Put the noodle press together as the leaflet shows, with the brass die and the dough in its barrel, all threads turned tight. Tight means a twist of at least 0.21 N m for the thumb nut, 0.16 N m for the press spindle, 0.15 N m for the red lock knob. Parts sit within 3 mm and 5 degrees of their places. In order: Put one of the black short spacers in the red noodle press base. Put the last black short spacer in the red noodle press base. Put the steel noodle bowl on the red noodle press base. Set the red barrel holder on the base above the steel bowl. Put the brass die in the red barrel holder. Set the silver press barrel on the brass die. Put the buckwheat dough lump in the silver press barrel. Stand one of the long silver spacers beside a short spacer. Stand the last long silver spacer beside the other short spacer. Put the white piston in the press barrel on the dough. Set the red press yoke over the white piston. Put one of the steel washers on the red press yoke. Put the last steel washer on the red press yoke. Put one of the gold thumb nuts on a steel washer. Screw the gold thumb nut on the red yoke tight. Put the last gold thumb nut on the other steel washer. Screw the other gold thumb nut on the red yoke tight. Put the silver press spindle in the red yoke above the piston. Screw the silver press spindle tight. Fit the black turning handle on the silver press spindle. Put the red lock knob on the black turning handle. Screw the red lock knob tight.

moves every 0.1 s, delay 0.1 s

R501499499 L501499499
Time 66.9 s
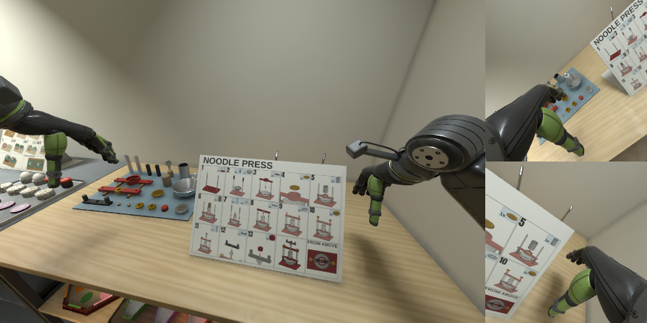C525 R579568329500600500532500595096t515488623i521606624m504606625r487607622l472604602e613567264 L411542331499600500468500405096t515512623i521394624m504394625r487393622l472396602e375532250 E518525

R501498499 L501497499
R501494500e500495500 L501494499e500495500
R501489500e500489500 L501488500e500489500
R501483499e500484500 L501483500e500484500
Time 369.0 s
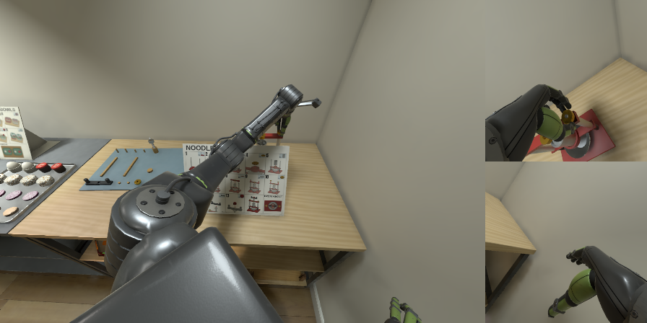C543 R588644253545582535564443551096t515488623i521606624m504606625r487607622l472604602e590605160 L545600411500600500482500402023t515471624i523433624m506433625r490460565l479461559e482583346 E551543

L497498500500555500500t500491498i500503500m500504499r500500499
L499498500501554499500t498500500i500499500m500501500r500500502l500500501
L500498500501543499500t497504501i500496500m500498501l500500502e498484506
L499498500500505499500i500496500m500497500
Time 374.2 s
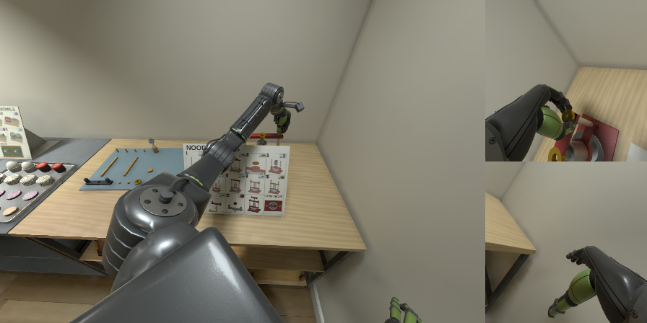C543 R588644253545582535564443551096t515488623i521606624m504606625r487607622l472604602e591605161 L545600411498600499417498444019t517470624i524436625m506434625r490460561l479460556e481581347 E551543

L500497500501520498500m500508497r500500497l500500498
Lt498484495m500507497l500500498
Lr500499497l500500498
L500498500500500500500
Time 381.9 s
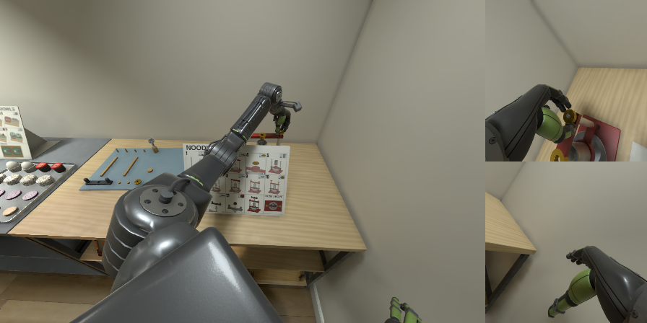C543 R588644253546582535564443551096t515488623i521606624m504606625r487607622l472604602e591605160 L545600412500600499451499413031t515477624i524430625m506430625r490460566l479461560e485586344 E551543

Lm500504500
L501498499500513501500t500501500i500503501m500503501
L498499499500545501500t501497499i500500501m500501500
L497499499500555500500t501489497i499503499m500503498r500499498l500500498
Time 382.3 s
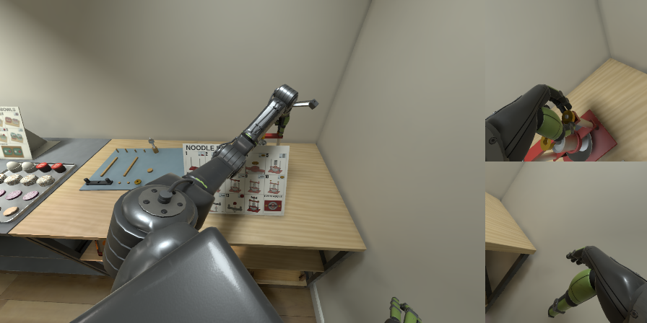C543 R588644253545582535564443551096t515488623i521606624m504606625r487607622l472604602e590605161 L545600412499600499467499406025t515474625i524434626m506435626r490460566l479461560e485586344 E551543

L498499500500548499500t500482495i499505498m500505497r500500497
L500498500501533499500i499507498m500506498r500500497l501500497
L501497499501521499500m499506498r500500497
L501497499500516499500t499485496i499507498r500500497l501499497
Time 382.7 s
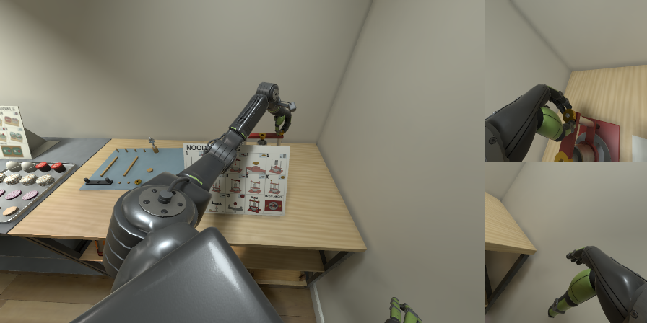C543 R588644253545582535564443551096t515488623i521606624m504606625r487607622l472604602e591605161 L545600412499600500419499442021t516471624i523434625m507436624r490460563l479461557e483583346 E551543

L501498499500512499500r500500497
Lr500500497l500500498
Lr500499497l500500498
hold
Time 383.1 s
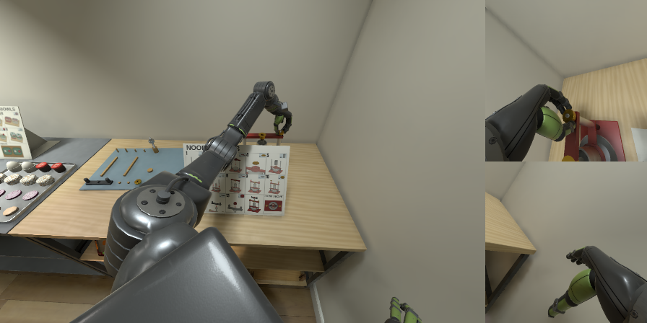C543 R588644253545582535564443551096t515488623i521606624m504606625r487607622l472604602e591605161 L545600412500600500412500453020t516471624i523435625m506436624r491460559l479460554e483581347 E551543

Ll500499498
L500498499500490500500t499492498i500503499m500503499l500500499
L501498499500471500500t500499500i500500501m500501500r500501501l500500501
L501498499500458500500t501502500i500498500m500498500
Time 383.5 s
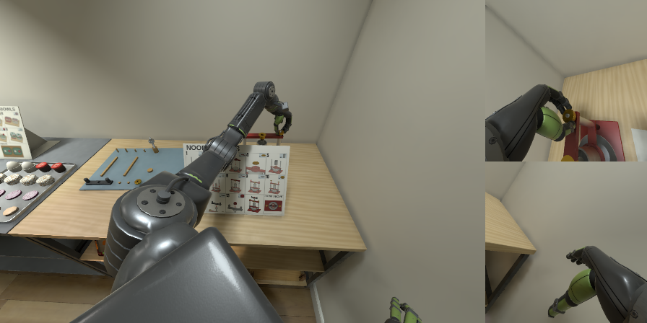C543 R588644253545582535564443551096t515488623i521606624m504606625r487607622l472604602e591605161 L545600412499600500418499443021t515471624i523435625m506436624r491459557l479460552e482584346 E551543

L501498498500453500500t501503500i500496500m500496500
L502498498499452500500t501493499i500503499m501502500r499500507l500501506
L502499498500452501500t501485497i500508499m500506499r499499504l500501504
L501498498500475501500t502481495i499510498m500509498r500498500l500499500
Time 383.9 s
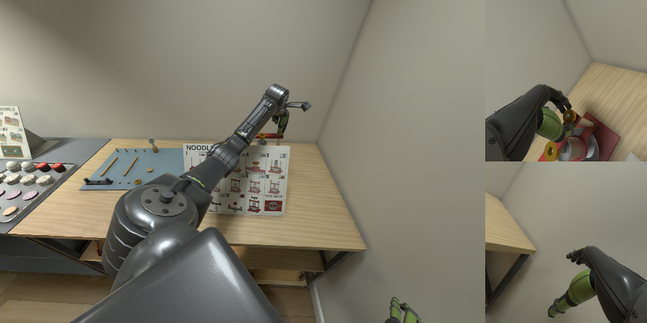C543 R588644253545582535564443551096t515488623i521606624m504606625r487607622l472604602e591605161 L545600412500600499474499403023t514473624i523434625m506435625r490460562l478461557e489586343 E551543

L501498498500516500500r500500497l501499498
L500498499500545500500t505482495i499508498m500508497r500500497l501499498
L499498499500554500500r500500497l501499498
L500498499500555499500t501491498i499504499m500503499r500499499l500500499
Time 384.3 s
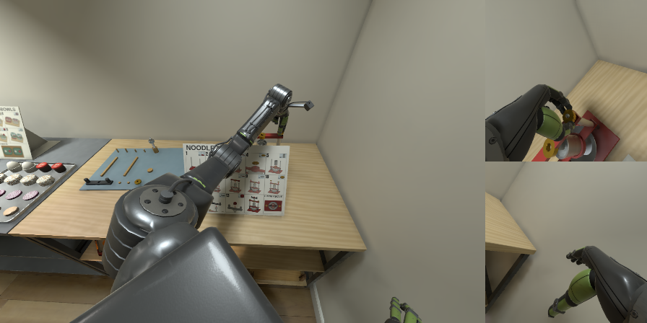C543 R588644253545582535564443551096t515488623i521606624m504606625r487607622l472604602e591605160 L545600412499600499447499415020t515471624i524435625m506436625r490459560l479459555e483585345 E551543

L501498499500554499500t498500500i499500500m500499500r500500501l500500501
L501498498501532499500t498502500i500498500m500497500e510487504
L500498498501490500500t498504500i500496500m500495500
L500499498500458500500e502523490
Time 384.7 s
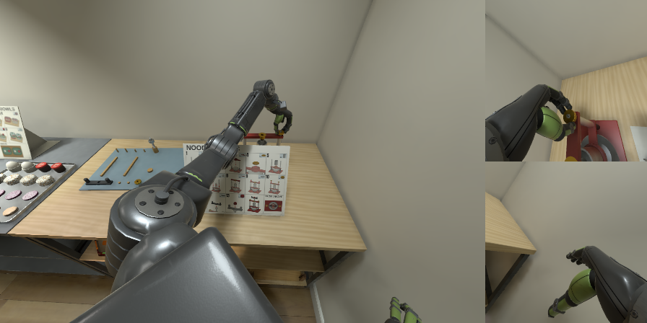C543 R588644253545582535564443551096t515488623i521606624m504606625r487607622l472604602e590605160 L545600412499600500410499456025t515474625i524434625m506434625r490459560l479459555e484582346 E551543

L499499498500446500500m500498500
L500499498500444500500t501496500i500502500m501500500r500501506l500502504
L501499498500444501500t502490498i500505499m500503499r500501504l500502503
L501498499501465501500t501495500i500505500m500504500r500500504l500501503
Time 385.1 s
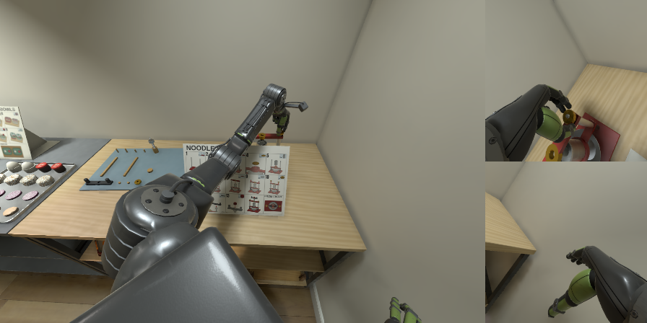C543 R588644253545582535564443551096t515488623i521606624m504606625r487607622l472604602e590605161 L545601412500600498478499402025t514472624i524433625m506432625r490460565l478461558e490588342 E551543

L500497499501509501500t501499500i500501500m500500501
L499498499500542500500t502492498i499502499m500502499r500499500l501500500
L497499500500553500500t502485495i499505498m500505497r500500497l501500497
L497498500500554500500t500492498i500503499m500503499r500500498l500500499
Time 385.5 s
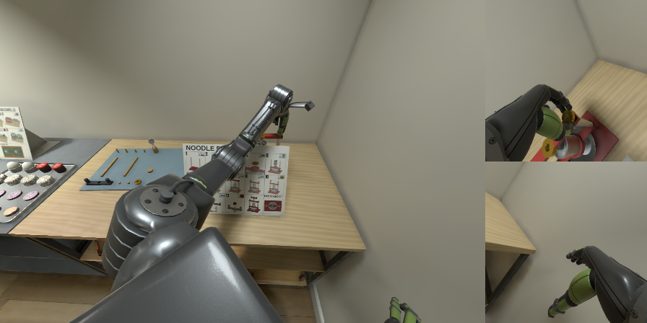C543 R588644253545582535564443551096t515488623i521606624m504606625r487607622l472604602e590605161 L545600412499600499449499414021t516471624i523436625m506434625r490459565l479461559e485587344 E551543

L498498501500554499500t497502501i501499501m500499501r500500501l499500501
L499498501501537498500t497505501i500497501m500497501r500500502
L499498501501496499500t497505501i500495501m500495501l500500501
L499499499500462500500i500496500m500497500
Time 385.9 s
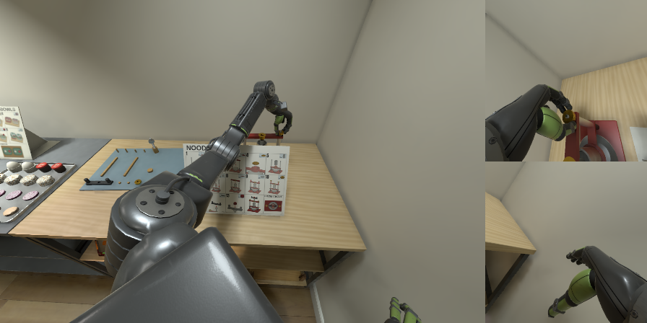C543 R588644253545582535564443551096t515488623i521606624m504606625r487607622l472604602e590605161 L545600412499600500410499457026t516475625i524434625m506432625r490460565l478461559e484582346 E551543

L500499497500448500500t499502500
L501498497500446500500t500494499i500504500m500505500r500500501
L501498498500445501500i500505500
L501498499500458501500m500505500
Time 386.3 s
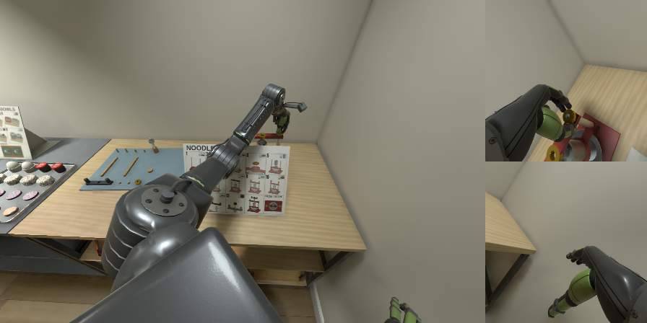C543 R588644253546582535564443551096t515488623i521606624m504606625r487607622l472604602e591605161 L545600412500600499474499403024t514473625i524434626m506433625r490460566l478461559e489588343 E551543

L501498499501500501500t501495499i500500499m500500499l501500500
L499499499500537500500t502490497i499503499m500503498r500500497l501500498
L497499500500553500500t502484495i499505498m500506497
L497498501500551500500t500484495i499506498m500507497r500500497l501500497
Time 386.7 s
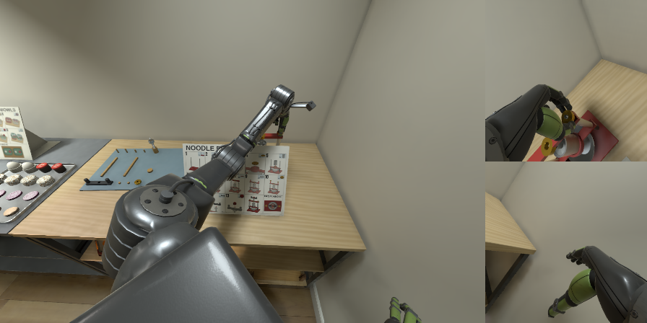C543 R588644253545582535564443551096t515488623i521606624m504606625r487607622l472604602e590605161 L545600412499600499444499417020t518470624i523436625m506434625r490460564l479461558e485587344 E551543

L498498501501537499500t498485495i499506498r500500497
L499498501501525499500t497485496m500507498l501499498
L499497501500518499500t496485495r500500497l500500498
L499497501500513499500m500506498r500500497l500500498
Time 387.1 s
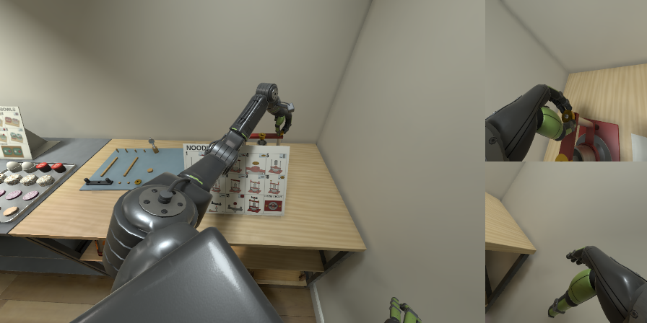C543 R588644253545582535564443551096t515488623i521606624m504606625r487607622l472604602e590605161 L545601412499600500416499446019t518470624i523437624m506435624r491460561l479460555e484583346 E551543

L499498501501507500500l500500498
Lt496484495r500499497l500499498
hold
hold
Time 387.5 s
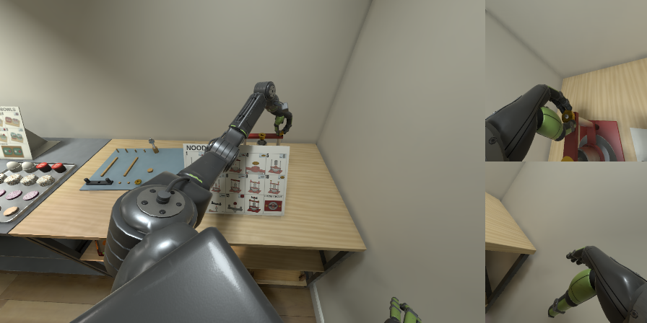C543 R588644253545582535564443551096t515488623i521606624m504606625r487607622l472604602e590605161 L545601412499600500411499453019t517470624i523437624m506435625r491459558l479460552e484582346 E551543

L499499500500500500500t495484495r499499499l500499499
hold
L499499500
Lt496485496r500499499l500499499
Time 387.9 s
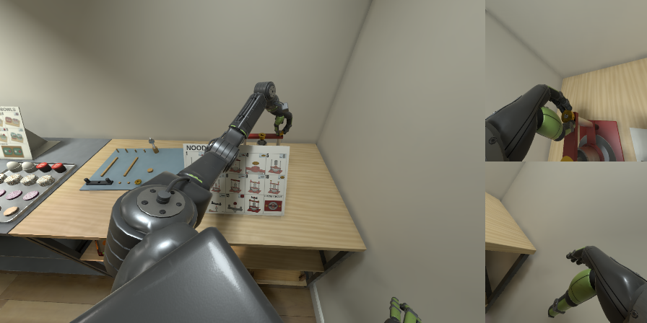C543 R588644253545582535564443551096t515488623i521606624m504606625r487607622l472604602e590605161 L545601411499600500412499453019t515470624i523437624m506434625r490458557l478459551e484582346 E551543

L499499501500497500500t498489497i500504499m500505498
L499498502500479500500t500496499i500501500m500502500l500500501
L499498502500459500500t501501500i500499500m500499500r500501501l500501501
L498498502501450500500t501503500i500496500m500497500
